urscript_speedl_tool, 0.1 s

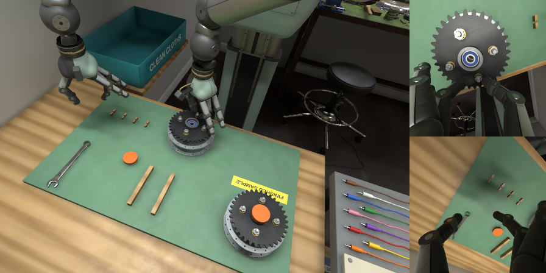R -293 481 533, 0 100 1, 94 0 35, 58, tips 0 -39 145, 23 103 129, 0 37 146, -23 101 131. L 31 521 546, 0 100 1, -67 0 74, 12, tips 0 16 144, 23 -89 140, 0 -13 146, -23 -90 139. Base. Camera 626, 8 76 65, 99 -10 0

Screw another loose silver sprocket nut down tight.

speedl(in_tool([0.000, 0.000, 0.000, 0.00, 0.00, 0.00]), a=5) # right
rq_move(137) # right
set_thumb([0.000, 0.000, 0.000]) # right
set_index([0.000, 0.000, 0.000]) # right
set_middle([0.000, 0.000, 0.000]) # right
set_ring([0.000, 0.000, 0.000]) # right
speedl(in_tool([-0.003, 0.005, 0.002, -0.02, 0.04, -2.21]), a=5) # left
rq_move(223) # left
set_thumb([0.000, 0.000, 0.000]) # left
set_index([0.000, -0.031, -0.021]) # left
set_middle([0.000, 0.000, 0.000]) # left
set_ring([0.000, -0.020, -0.016]) # left
set_base([0.000, 0.000, 0.00])
